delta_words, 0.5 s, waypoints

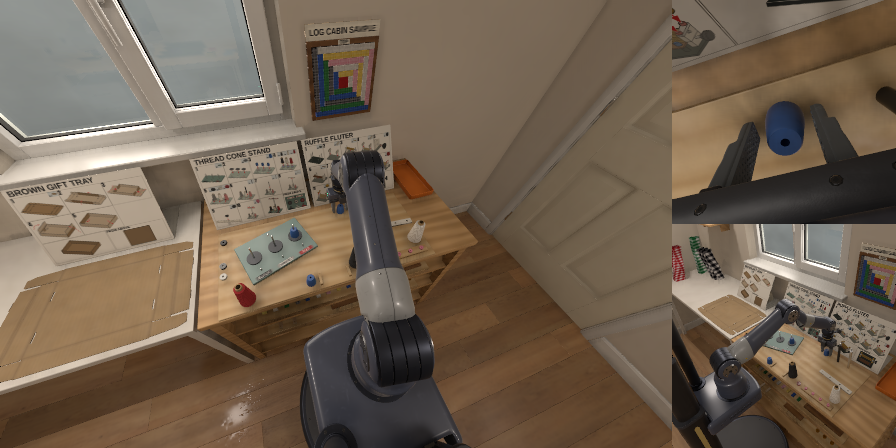R 20 754 696, 0 100 1, 95 0 31, 50. Base. Camera 1533, 0 78 63, 100 0 0

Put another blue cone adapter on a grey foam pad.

R down 4 tipaway 0 close 24 B499500500
